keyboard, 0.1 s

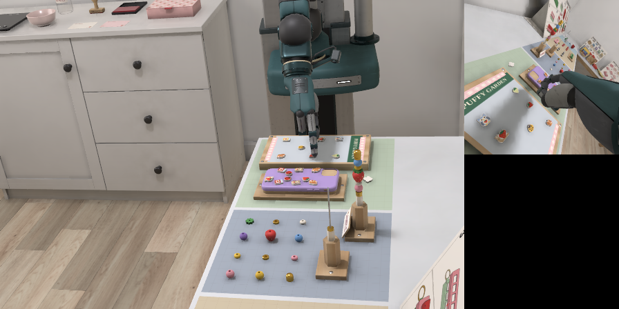R 86 674 1323, 2 100 1, -13 1 -99, 0, tips 33 78 95, 29 110 122, 5 40 64. Camera 733, -6 46 88, 99 12 0

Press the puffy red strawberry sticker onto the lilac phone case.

> s1
